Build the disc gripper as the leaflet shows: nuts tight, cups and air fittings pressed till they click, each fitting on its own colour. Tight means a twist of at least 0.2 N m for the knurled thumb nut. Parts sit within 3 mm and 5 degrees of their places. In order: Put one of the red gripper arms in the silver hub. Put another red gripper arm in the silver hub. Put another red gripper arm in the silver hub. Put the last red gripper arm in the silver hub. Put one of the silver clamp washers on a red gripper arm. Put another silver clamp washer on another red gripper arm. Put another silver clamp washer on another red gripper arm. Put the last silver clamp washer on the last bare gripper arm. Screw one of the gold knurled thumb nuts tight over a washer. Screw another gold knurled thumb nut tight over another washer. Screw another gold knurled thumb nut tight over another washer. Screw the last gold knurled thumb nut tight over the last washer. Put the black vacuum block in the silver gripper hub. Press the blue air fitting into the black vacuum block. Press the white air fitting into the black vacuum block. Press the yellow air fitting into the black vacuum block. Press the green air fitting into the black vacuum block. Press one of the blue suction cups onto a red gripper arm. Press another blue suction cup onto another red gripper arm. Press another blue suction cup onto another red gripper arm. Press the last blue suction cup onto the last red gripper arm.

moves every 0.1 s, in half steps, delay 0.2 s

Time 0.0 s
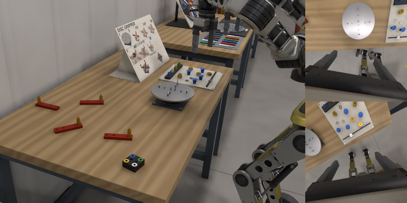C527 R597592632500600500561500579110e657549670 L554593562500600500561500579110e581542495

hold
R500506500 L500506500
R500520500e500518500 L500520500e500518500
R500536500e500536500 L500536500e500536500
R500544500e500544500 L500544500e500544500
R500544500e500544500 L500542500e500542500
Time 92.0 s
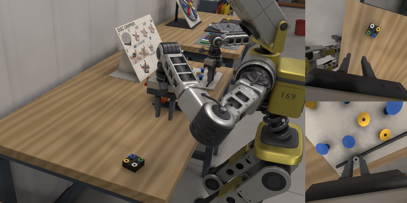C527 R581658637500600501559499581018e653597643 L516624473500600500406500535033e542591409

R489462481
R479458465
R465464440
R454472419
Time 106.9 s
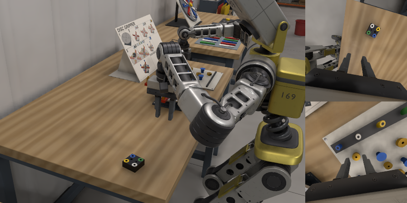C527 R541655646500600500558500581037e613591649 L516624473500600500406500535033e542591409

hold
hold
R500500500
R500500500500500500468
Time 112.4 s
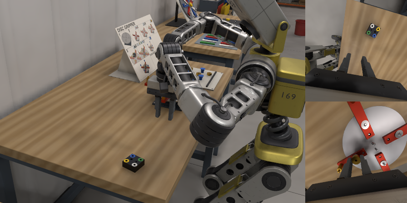C527 R523642562500600499571500570024e564579621 L516624473500600500406500535033e542591409

R499502502501612498500e501480494
R499502502501614498500
R499502502501614498500
R499502502501612498500
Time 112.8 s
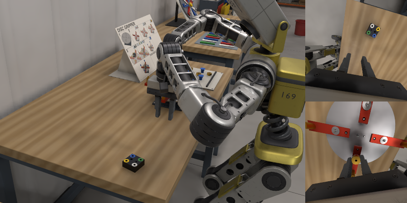C527 R523642562500600499600500494024e565576620 L516624473500600500406500535033e542591409

R499502502501612498500
R499502502501614498500e503478490
R499502502501614498500
R499502502501612498500
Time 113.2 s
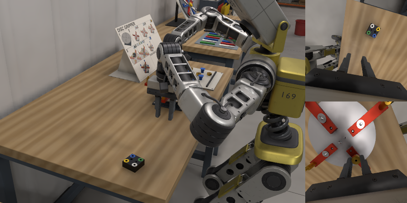C527 R523642562500600500562500422024e565573619 L516624473500600500406500535033e542590409

R499502502501612498500
R499502502500612500500
R499502502500612500500e504474488
R499502502501612498500
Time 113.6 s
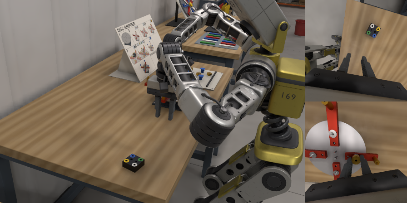C527 R523642562500600500483500401024e566568617 L516624473500600500406500535033e541591409

R500502500501612498500
R500502500500612500500
R500502500500612500500
R500502500501610498500
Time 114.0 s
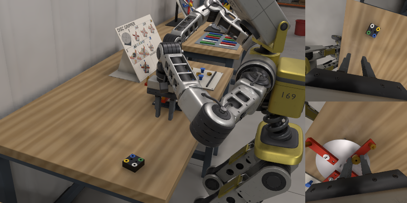C527 R523642562500600500415500447024e566563614 L516624473500600500406500535033e542591409

R499502502500592500500
R499502502500568500510
R499502502501538498500
hold
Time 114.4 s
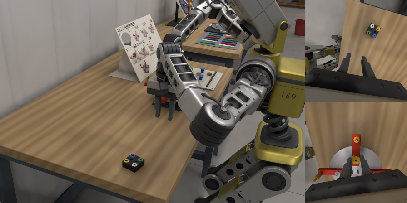C527 R523642562500600500401500517024e567558611 L516624473500600500406500535033e542591409

hold
hold
hold
R501500498500468500500e501502503
R501500498500434500500
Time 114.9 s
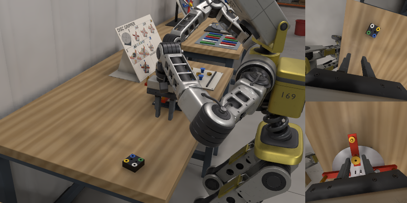C527 R523642562500600500404500527034e567557610 L516624473500600500406500535033e542591409

R500500500500408500500
R500500500500390500500
R500500500500382500500
R500500500498380499500
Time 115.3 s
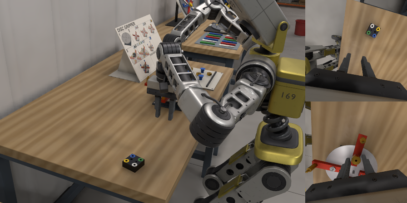C527 R523642562500600500403500475034e567560612 L516624473500600500406500535033e542591409

R500500500498380499500e497522514
R500500500499380502500
R500500500499380502500
R500500500500380500500
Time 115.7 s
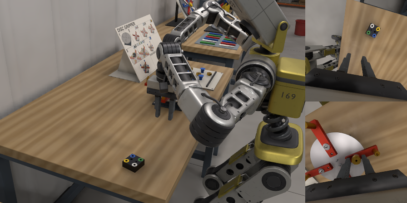C527 R523642562500600500459500409034e566566616 L516624473500600500406500535033e542591409

R498500499500380500500
R498500499500380500500e497516505
R500502500500382500500
R500500500500380500500
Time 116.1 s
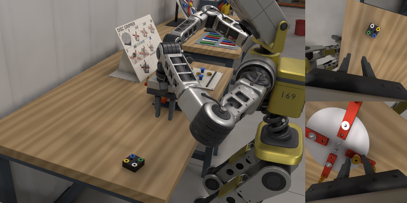C527 R523642562500600500546500411034e565571618 L516624473500600500406500535033e542591409

R502500501500380500500
R500500500500380500500
R501500498500380500500e498512504
R500500500498380499500
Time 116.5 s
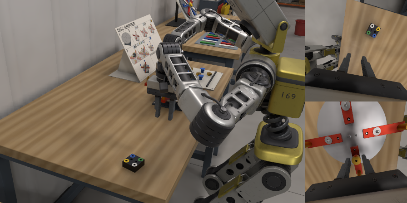C527 R523642562500600500598500480034e565575619 L516624473500600500406500535033e542591409

R500500500500380500500
R500502500500380500500
R500500500500380500500e499510502
R500500500500382500500
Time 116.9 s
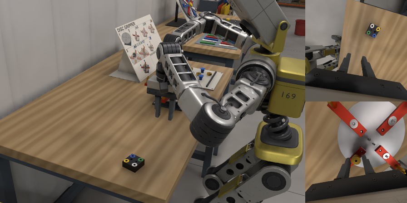C527 R523642562500600500576500564034e564578620 L516624473500600500406500535033e542590409

R500500500500382500500
R500500500500382500500
R500500500500398500500
R501500498500420500466e500500500
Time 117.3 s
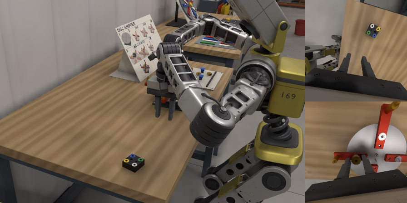C527 R523642562500600500498500600034e564581621 L516624473500600500406500535033e542591409

R500500500500454500500
hold
hold
R500500500500504500500
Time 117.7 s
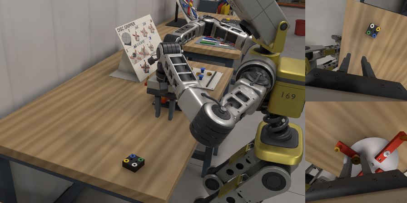C527 R523642562500600500451500587026e564582621 L516624473500600500406500535033e542591409

R500500500500526500500
R500500500500552500500
R500500500500580500500
R500500500500602500500
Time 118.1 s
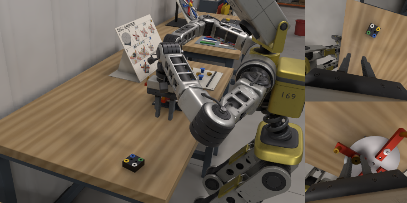C527 R523642562500600500463500593025e564582621 L516624473500600500406500535033e542591409

R500500500500610500500
R500500500500612500500e502482496
R500500500500612500500
R500500500500612500500
